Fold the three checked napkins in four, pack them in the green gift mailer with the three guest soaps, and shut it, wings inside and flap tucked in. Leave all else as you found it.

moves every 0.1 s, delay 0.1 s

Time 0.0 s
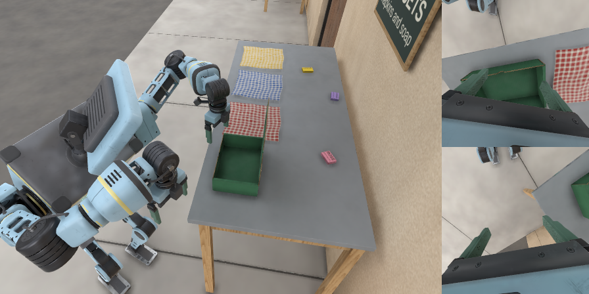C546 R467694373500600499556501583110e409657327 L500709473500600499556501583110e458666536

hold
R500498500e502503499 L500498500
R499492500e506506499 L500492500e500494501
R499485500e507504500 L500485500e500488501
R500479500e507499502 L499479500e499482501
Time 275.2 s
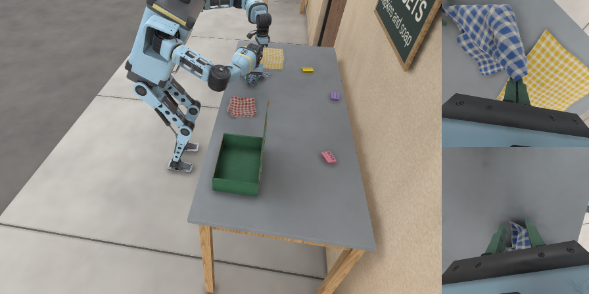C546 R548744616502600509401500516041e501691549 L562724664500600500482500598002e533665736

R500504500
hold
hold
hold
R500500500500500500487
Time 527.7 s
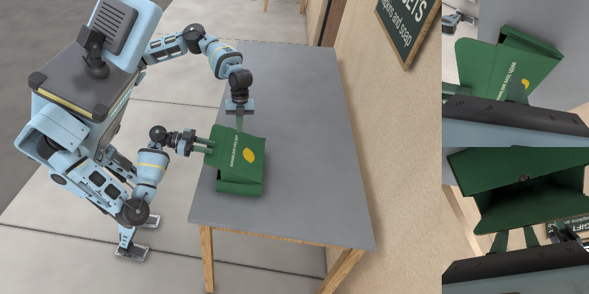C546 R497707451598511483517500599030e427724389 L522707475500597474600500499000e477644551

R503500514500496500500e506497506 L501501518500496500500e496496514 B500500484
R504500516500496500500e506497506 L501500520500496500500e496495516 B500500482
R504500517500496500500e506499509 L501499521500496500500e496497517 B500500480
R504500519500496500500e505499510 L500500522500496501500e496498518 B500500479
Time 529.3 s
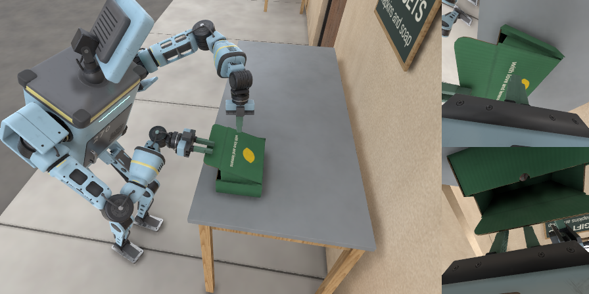C546 R497707451598511483517500599030e414723392 L522707474500597474600500500000e487642557

R503500512500497500500 L501500514500497500500e495497511 B500500487
R502500510500498500500 L501500511500498500500e496498509 B500500489
R502500507500498500500 L500500509500499500500 B500500491
R501500505 L500500507500499500500 B500500493
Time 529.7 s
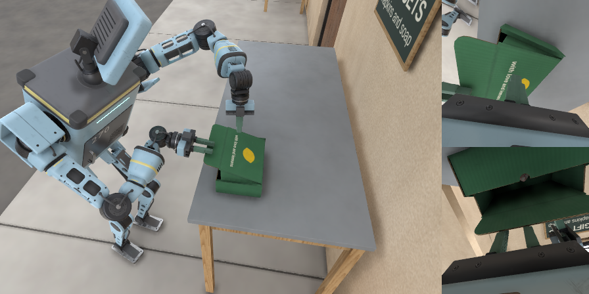C546 R497707451598511483517500599030e412722392 L522707474500597474600500499000e488642557

R501500504 L500500504 B500500495
L500500502
hold
hold
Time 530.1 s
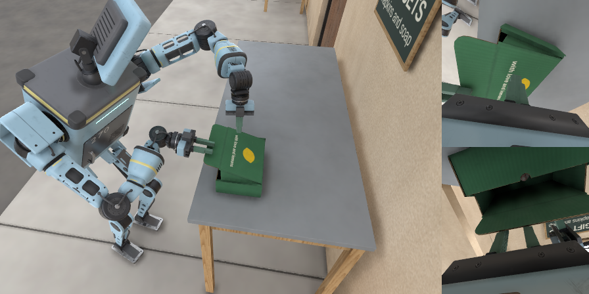C546 R497707451598511483517500598030e411722393 L522707474500597474600500499000e489643557

hold
L502499499500498500500
L504498497500495500510e502503497
L507497494501491500509
L510496492501488500512
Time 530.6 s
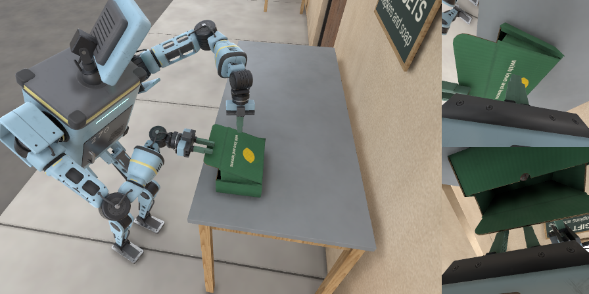C546 R497707451598510483517500599030e411722393 L523706474501597474600500503002e489643557

L513495490501484500500
L514496489501482500507
L515497488501482500500
L515498488501481501507e502492480
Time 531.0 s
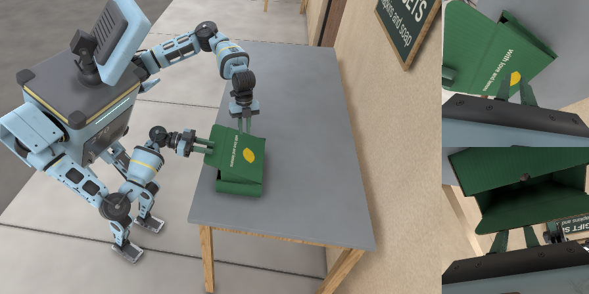C546 R497707451598511483517500599030e411722393 L528704469506597477597500525021e491641551

L514498489501481501500
L514498488501481500508
L515500488500482500500
L515501487500482500508
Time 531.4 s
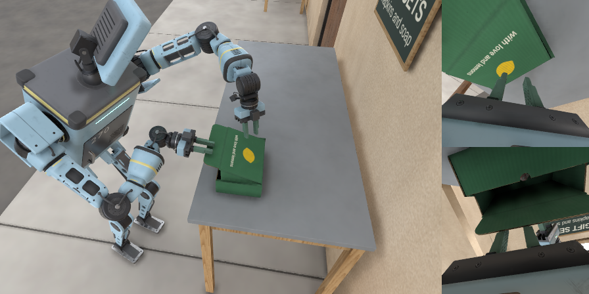C546 R497707451598511483517500598030e411722393 L535704464511597481585500552036e492639542

L515503486501482500500
L516505484501483500507
L516507484500483500500
L515508484500483500508
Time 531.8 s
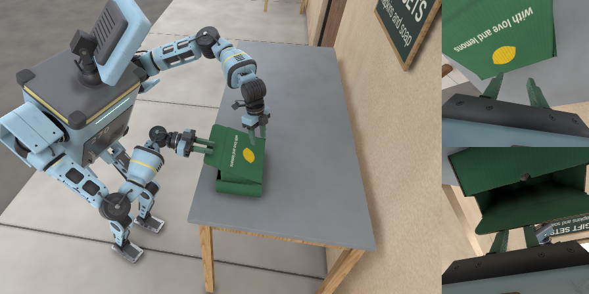C546 R497707451598510483517500598030e411722393 L542705458516598485568500573051e493639531

L515509485501483501500
L514510486501483501508
L511510487500482500500
L509510489500483500503
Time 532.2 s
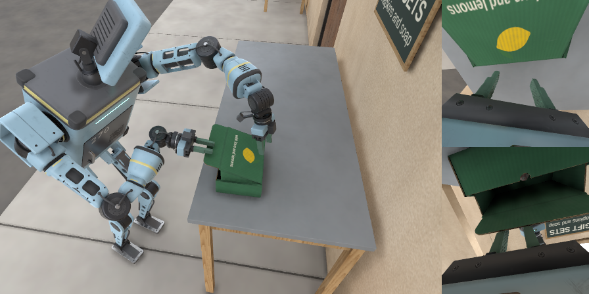C546 R497707451598511483517500598030e411722393 L548709451517598491546500589067e494644518

L507511491500486500500
L505513493500489500500
L504513495500491500500
L504514496500493500500
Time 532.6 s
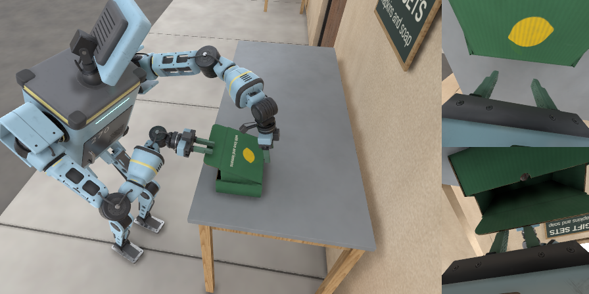C546 R497707451598511483517500598030e411722393 L551714447519598495525500597070e493648509

L503514497500495500500
L501513498500497500500
L500509499500498500500
L500506499500498500500
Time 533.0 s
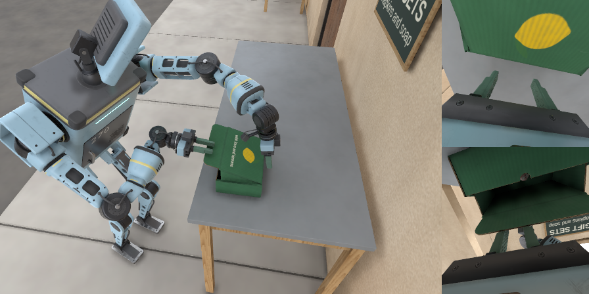C546 R497707451598511483517500598030e411722393 L553720445519598496517500599070e493653506

hold
hold
hold
R500501500 L500507500
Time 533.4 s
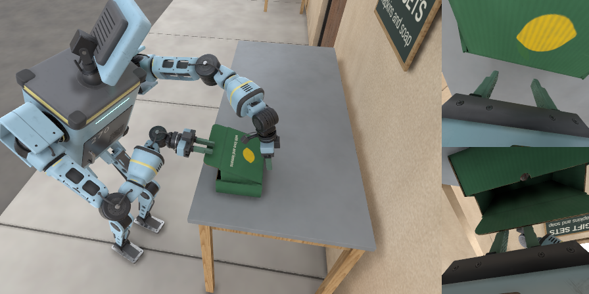C546 R497707451598511483517500599030e411722393 L553721445519598497515500599070e493654505

R500502500 L499514500
R499504500 L499516501
R499506500 L499513501500499500500
R498507500500499500500 L499512500
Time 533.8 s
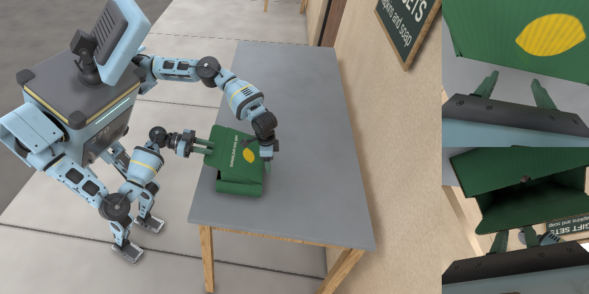C546 R496708451598510483517500599030e411722393 L552727445519598497515500599070e494656505

R498508500 L498511499
R498508500 L498509500
R499508500500499500500 L499508501
R499508500 L499507501
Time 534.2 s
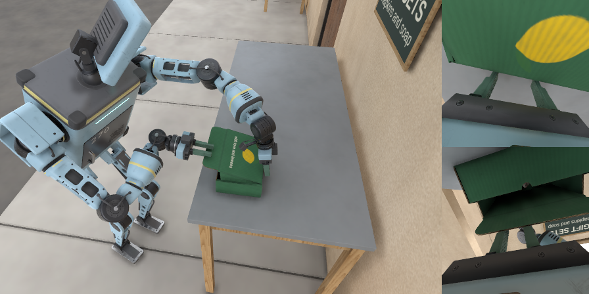C546 R496712451598510484516500599030e409724392 L552731445519598497514500599070e494658505

R499509500 L499506500
R499509500 L499505500
R499509500e498500498 L499504500
R499509500
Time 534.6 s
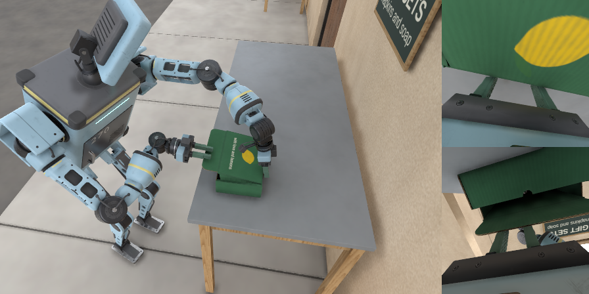C546 R495715451598511485515500599030e407725392 L551733445519598497514500599070e494660505

R499509500
R499510500
R499510500 L500500500500499500500
R499510500
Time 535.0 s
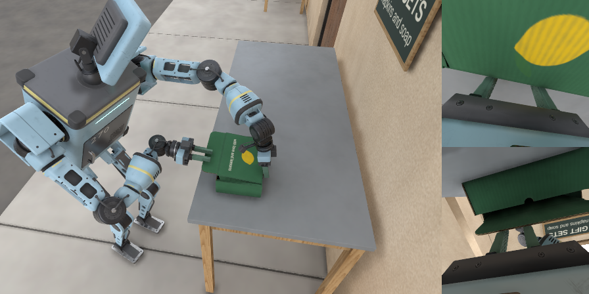C546 R494719451598510485515500599030e406726392 L551734446519598497514500599070e494660505

R499509501
R500508500
R500507500
R500507500
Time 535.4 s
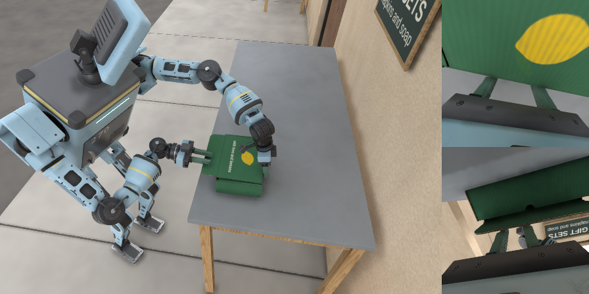C546 R494723451598510485515500599030e405728392 L551734446519598497514500599070e494660505

R500506500
R500505500
R501504500
R501505500
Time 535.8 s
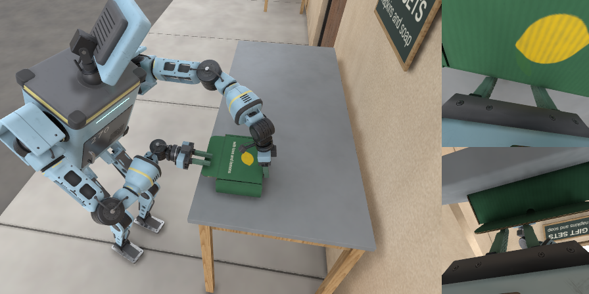C546 R494725451598510485515500599030e404728392 L551734445519598497514500599070e494660505

R501506500e501499498
R501506499
R502507499
R502508499
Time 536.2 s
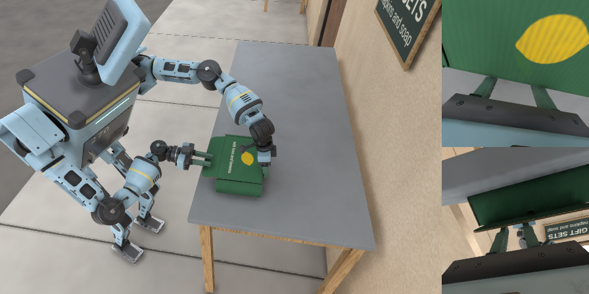C546 R495726451598509485515500599030e404728392 L551734445519598497514500599070e494660505

R502508499 L500501500
R503509498
R504509498
R504509499
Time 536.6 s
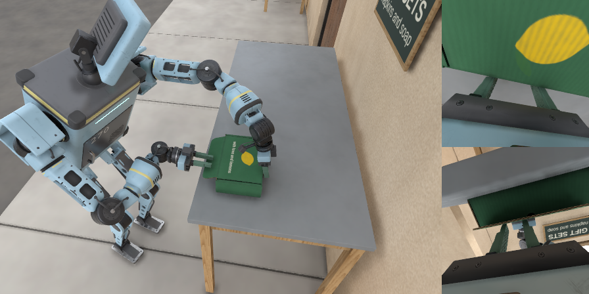C546 R495728451598509485515500599030e404728392 L551734445519598497514500599070e494660505

R504508499
R504507498
R504506498
hold
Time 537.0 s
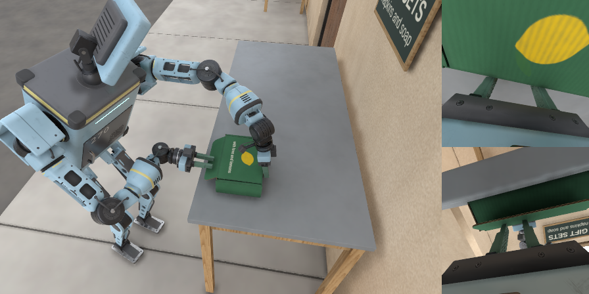C546 R496729451598509485515500599030e404729392 L551734446519598497514500599070e494660505

hold
hold
hold
R504505498
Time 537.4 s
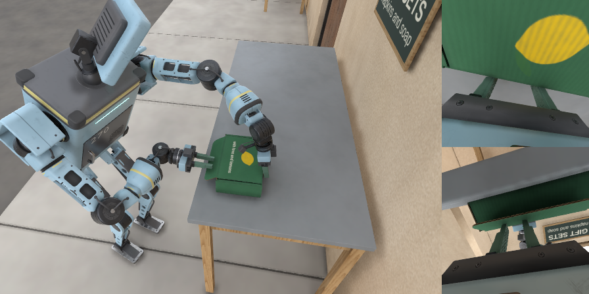C546 R496729451598509485515500599030e404729393 L551734446519598497514500599070e494660505

R505506498
R505506498
R505506498
R506506498
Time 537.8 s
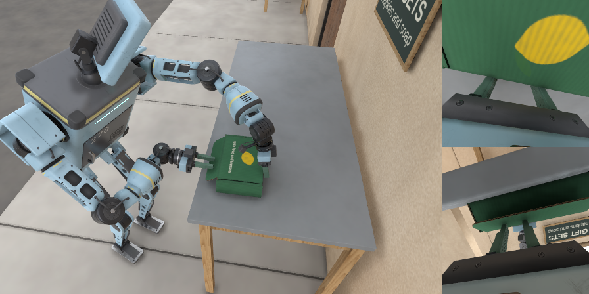C546 R497730451598509485515500599030e404729393 L551734446519598497514500599070e494660505

R506505498
R507505497
R507505497
R507505497
